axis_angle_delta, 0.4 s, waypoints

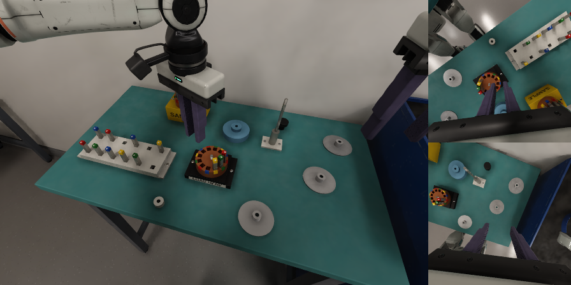R 404 -269 227, 0 0 -100, 0 -100 0, 60. L 468 76 127, 1 -1 -100, 59 81 0, 21. Base. Head 5 49. Camera 148 7 462, 66 5 -75, 8 -100 0

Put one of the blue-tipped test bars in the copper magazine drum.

right position: 0.0 0.0 0.0
left position: 2.4 11.6 -0.4; rotation: 0.01 0.00 -1.00 42.2; gripper: 2.4
base: 0.0 0.0 0.0
